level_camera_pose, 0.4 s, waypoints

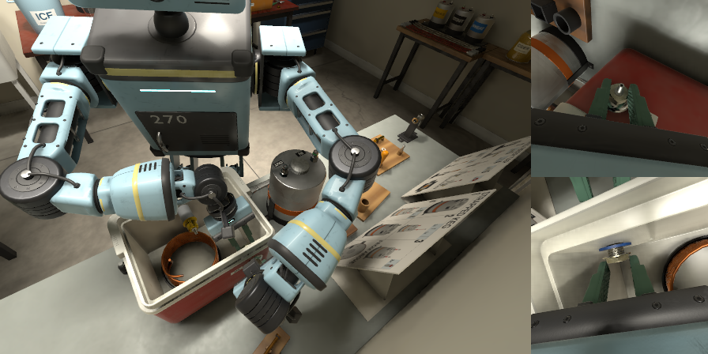R -20 639 314, 36 91 -20, -83 22 -52, 30. L 23 643 246, 0 81 59, -79 36 -50, 25. Base. Camera 1542, 4 76 65, 100 -6 0
R495660329536591480417522448030 L506661312500581559421536450025 B500500500

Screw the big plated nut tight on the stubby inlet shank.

R495660329556582492425547454020 L506660312455583531419476446000
